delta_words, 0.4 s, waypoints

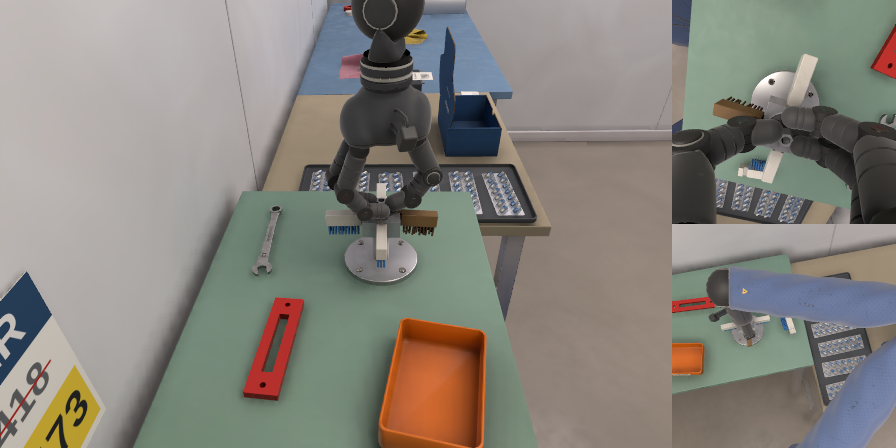R 49 381 543, 0 100 -1, -99 0 -17, 2, tips 0 -13 159, 15 7 160, -15 17 160. Base. Camera 1360, -3 59 80, 100 5 0

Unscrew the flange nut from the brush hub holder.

R right 3 away 2 ccw 25 close 1t500514490i500491494m500484493 B500500500
